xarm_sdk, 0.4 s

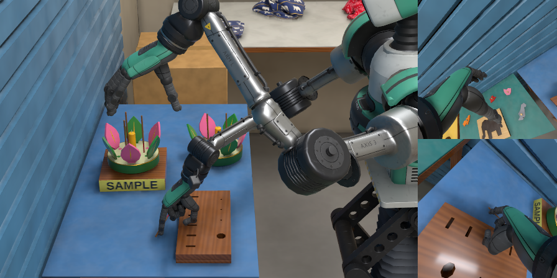R 512 -47 825, -26 3 -96, 96 -7 -26, 23, tips 18 41 105, 22 114 121, 7 45 64, -10 42 58, -21 41 53. L 555 246 1306, 1 0 -100, -100 0 -1, 96, tips 15 12 123, 21 -106 124, 4 -106 125, -13 -107 122, -28 -104 102. Base. Camera 396 1381 1831, 3 -88 -47, -100 -3 -1
right.set_servo_cartesian([512.0, -46.9, 825.3, -164.7, -0.5, 85.6])
right.set_gripper_position(204)
right.move_thumb(17.5, 41.1, 104.9)
right.move_index(22.0, 113.5, 120.9)
right.move_middle(6.7, 44.9, 64.5)
right.move_ring(-9.9, 42.0, 57.8)
right.move_little(-21.5, 40.8, 52.7)
left.set_servo_cartesian([555.3, 246.2, 1306.2, -179.6, 0.0, -90.0])
left.set_gripper_position(850)
left.move_thumb(15.1, 12.0, 123.1)
left.move_index(21.1, -105.7, 124.2)
left.move_middle(4.0, -106.2, 125.3)
left.move_ring(-12.5, -106.9, 121.5)
left.move_little(-28.1, -104.4, 102.2)
base.move(0.0, 0.0, 0.0)

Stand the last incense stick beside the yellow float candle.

right.set_servo_cartesian([523.4, -47.2, 824.7, -164.6, -0.5, 85.6])
right.set_gripper_position(234)
right.move_thumb(17.4, 40.3, 104.7)
right.move_index(23.1, 121.8, 116.3)
right.move_middle(6.8, 44.6, 63.8)
right.move_ring(-9.8, 42.8, 56.9)
right.move_little(-21.2, 41.0, 52.1)
left.set_servo_cartesian([555.7, 246.2, 1306.0, -179.6, 0.0, -90.0])
base.move(0.1, 0.0, 0.0)
